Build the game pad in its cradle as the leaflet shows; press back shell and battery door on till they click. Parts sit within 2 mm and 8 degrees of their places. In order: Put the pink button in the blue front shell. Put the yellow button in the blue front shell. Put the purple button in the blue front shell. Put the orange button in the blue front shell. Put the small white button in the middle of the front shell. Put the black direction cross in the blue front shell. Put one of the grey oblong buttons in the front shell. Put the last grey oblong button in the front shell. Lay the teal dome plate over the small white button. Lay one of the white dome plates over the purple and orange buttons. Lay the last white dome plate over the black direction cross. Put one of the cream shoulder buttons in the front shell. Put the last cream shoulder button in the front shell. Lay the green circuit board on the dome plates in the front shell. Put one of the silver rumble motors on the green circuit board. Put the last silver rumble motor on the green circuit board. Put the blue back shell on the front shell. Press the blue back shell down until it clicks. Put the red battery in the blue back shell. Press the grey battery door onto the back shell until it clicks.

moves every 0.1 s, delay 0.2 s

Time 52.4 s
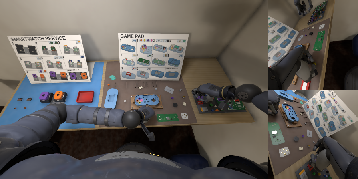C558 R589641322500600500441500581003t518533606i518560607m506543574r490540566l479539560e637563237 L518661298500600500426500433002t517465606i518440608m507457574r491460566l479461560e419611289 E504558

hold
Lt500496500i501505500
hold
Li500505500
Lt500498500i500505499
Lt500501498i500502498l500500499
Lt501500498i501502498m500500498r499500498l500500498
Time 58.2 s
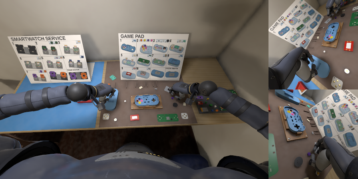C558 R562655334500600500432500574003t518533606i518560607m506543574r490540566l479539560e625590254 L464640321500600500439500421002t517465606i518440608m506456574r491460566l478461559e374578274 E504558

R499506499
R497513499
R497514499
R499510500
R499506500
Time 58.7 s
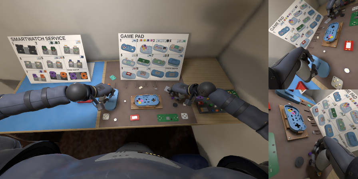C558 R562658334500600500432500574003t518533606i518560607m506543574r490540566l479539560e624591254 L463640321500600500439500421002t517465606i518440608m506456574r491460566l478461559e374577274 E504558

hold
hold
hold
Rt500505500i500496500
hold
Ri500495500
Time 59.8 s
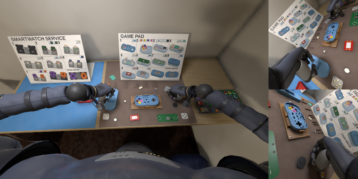C558 R561661334500600500432500574000t518537607i519555609m506543574r490540566l479539560e623593254 L463640321500600500439500421002t517465606i518440608m506456574r491460566l478461559e374577274 E504558

Rt500503499m500500497r500500497
Rm500500497r500501498l501501498
Rr500501498
Rl500501499
Rl500500499
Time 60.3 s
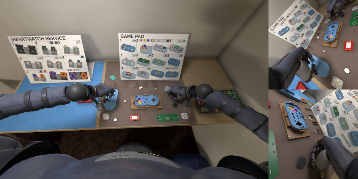C558 R561661334500600500432500574000t517536606i519555608m506543570r490540562l479539556e623593254 L463640321500600500439500421002t517465606i518440608m506456574r491460566l478461559e374577274 E504558

R500494500
R500481500
R494470499
R482465498500499500500
R469472498500498500500
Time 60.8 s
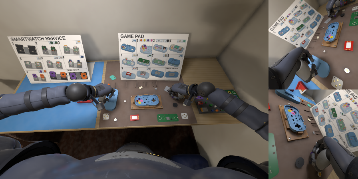C558 R561656334500600500432500574000t517537606i519555608m506543569r490541561l479540555e624591254 L463640321500600500439500421002t517465606i518440608m506456574r491460566l478461559e374577274 E504558

R457486498500498500500
R450497497500498500500
R449500497500497500500
R450500497500497500500
R450499496500497500500
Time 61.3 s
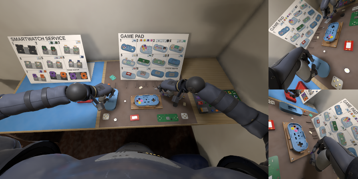C558 R540647332500600500430500571000t517537606i519555608m506543569r490541561l479540555e618595261 L463640321500600500439500421002t517465606i518440608m506456574r491460566l478461559e374577274 E504558

R450500496500498500500
R450500496500498500500e466516521
R457503497500498500500e470512517
R470509498500498500500
R484510498
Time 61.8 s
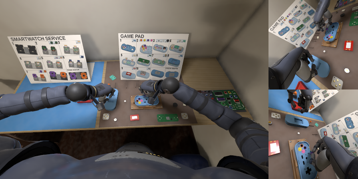C558 R513646330500600500427500568000t517537606i519555608m506543569r490541561l479540555e601606272 L463640321500600500439500421002t517465606i518440608m506456574r491460566l478461559e374577274 E504558

R494505499
hold
hold
hold
R500505499
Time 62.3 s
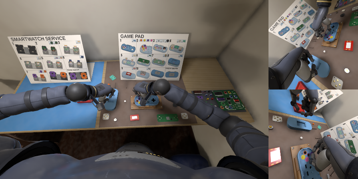C558 R507650330500600500426500567000t517537606i519555608m506543569r490541561l479540555e594609274 L463640321500600500439500421002t517465606i518440608m506456574r491460566l478461559e374577274 E504558

R500510499
R500510499
R500508499
R500507500
R500506500
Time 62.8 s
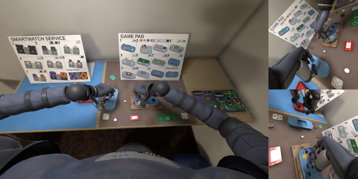C558 R507653330500600500426500567000t517537606i519555608m506543569r490541561l479540555e594610273 L463640321500600500439500421002t517465606i518440608m506456574r491460566l478461559e374577274 E504558

hold
hold
hold
Rt500501499i500498499 L496503511500498500500
Rt500499500i500499500 L491506524500495500500
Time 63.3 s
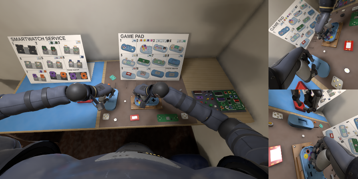C558 R507655330500600500426500567000t517537606i519554608m506543569r490541561l479540555e594611272 L463640321500600500439500421002t517465606i518440608m506456574r491460566l478461559e374577274 E504558

R500501500t500498500i500502500 L488508536500493500500
R500498500t500497500i500504500 L486510543500491500500
R502486500t500498500i499505500m500500501r500500501l500500501 L485512546500491500500e509503514
R507474500t500499500m500500502r500500502l500500502 L486513546500492500500
R524475499500501500500t500501500l500499502 L491515545
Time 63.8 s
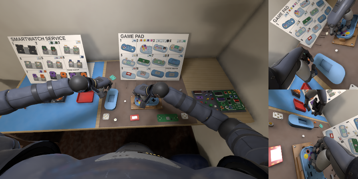C558 R507654329500600500426500567001t517534606i519557608m506543569r490541561l479540555e594611272 L458645338500600500449500414002t517465606i518440608m506456574r491460566l478461559e376579277 E504558

R542483498500502500500m500500502r500500502l500499503 L496518543
R553490497500502500500m500500502r500500502 L499518533
R556494497500502500500m500500502r500500502 L500516521
R555496496500503500500m500500502r500500502l501500501 L500509509
R554496496m500500502
